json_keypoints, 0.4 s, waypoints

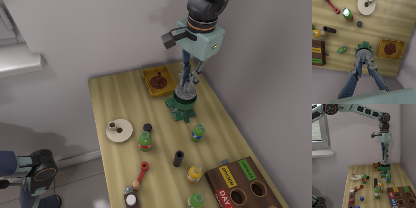R 689 -39 139, 1 0 -100, -23 97 0, 15. Camera 393 -346 571, 32 52 -79, 88 -48 4
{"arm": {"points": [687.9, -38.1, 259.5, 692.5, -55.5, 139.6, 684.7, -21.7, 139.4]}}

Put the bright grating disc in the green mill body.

{"arm": {"points": [687.4, -37.6, 228.6, 689.9, -48.1, 108.7, 685.4, -28.6, 108.6]}}
